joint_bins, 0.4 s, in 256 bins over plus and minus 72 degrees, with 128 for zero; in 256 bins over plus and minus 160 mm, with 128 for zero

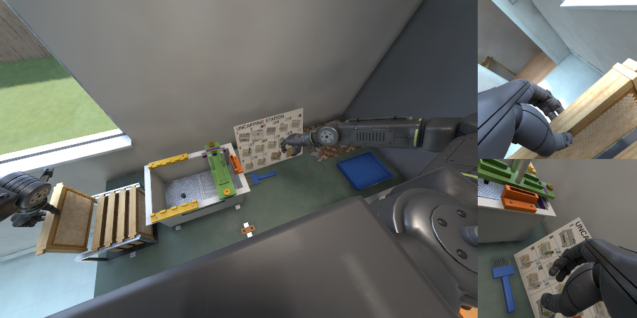R joints 92 83 -131 107 91 -17 -18, 423 -359 296, 0 0 -100, 82 57 0, 24, tips 13 21 104, 20 57 105, 5 57 105, -9 34 56, -18 33 50. L joints 77 74 -105 95 49 -81 123, 446 519 322, 0 0 -100, -3 -100 0, 21, tips 12 -24 104, 20 -58 105, 5 -58 105, -8 -35 47, -18 -35 42. Torso joints 933. Base. Head -19 57. Camera 120 -21 864, 51 -18 -84, -33 -94 0

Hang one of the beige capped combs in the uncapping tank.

128 128 128 128 128 127 128 74 128 128 128 128 128 128 128 128 128 128 128 128 128 128 128 142 134 119 146 121 132 113 20 128 128 128 128 128 128 128 128 128 128 128 128 128 128 128 127 128 128 128 128 128
